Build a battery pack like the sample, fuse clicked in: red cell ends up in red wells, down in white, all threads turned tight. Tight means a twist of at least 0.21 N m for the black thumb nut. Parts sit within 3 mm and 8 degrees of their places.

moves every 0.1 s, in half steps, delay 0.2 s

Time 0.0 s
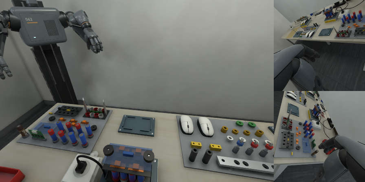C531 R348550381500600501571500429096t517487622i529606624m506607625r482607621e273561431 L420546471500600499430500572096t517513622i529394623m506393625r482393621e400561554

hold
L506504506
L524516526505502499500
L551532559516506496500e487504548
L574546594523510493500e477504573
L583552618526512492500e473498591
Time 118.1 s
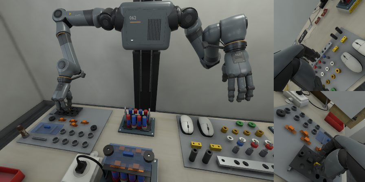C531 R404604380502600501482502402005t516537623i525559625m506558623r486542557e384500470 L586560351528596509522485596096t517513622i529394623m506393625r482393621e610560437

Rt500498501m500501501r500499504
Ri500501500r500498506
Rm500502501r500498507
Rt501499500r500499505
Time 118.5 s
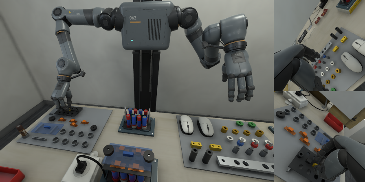C531 R404602380502600501482502402008t516535623i525559625m506559624r487541560e384499470 L586560351528596509522485596096t517513622i529394623m506393625r482393621e610560437

Rt501505500i500495500m500496500r500500504
Rm500496500
R500502500m500496500
R500504500t500505500i500495500m500495500
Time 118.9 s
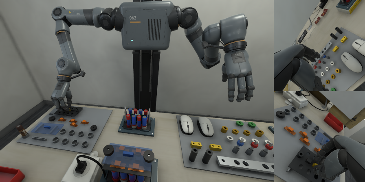C531 R404602380502600501482502402003t517537624i524556625m506557624r487540566e384499470 L586560351528596509522485596096t517513622i529394623m506393625r482393621e610560437

R499508502t500501500i500499500m500500501
R499510502t501507497i500496498m500498498r500500499
R501512503t501508497i500497498m500499498
R499514502t501509497m500497498r500500498
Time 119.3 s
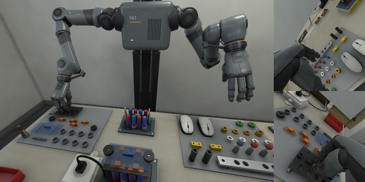C531 R404603379502600501482501402001t517538624i524555625m506555625r487540566e384500470 L586560352527596509522485596096t517513622i529394623m506393625r482393621e610560437

R499516502i500496498r500500498
R498518503t502510497i500495499r500500498
R498520503t502511496i500494498m500496499
R499518502t502512496r500500499
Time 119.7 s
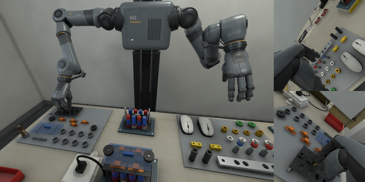C531 R404604380502600501482501402001t516538624i524555624m506556624r487540564e384502471 L586560352527596509522485596096t517513622i529394623m506393625r482393621e610560437

R498520503t502513496m500495498
R498522503t502514495i499493497r500500499
R498526503t502515495m500494497
R496528502t503516494i499492497
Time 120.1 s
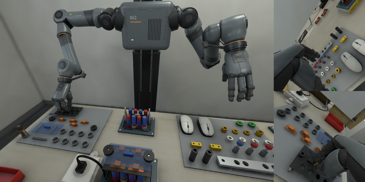C531 R405604379501600501482501402000t516538623i524555624m506555624r487540563e384502471 L586560352527596509522485596096t517513622i529394623m506393625r482393621e610560437

R495532504
R495534504t503518494i499491497m500493497r500501499
R496504495t503519493
Rt504520492i499490496m500492496
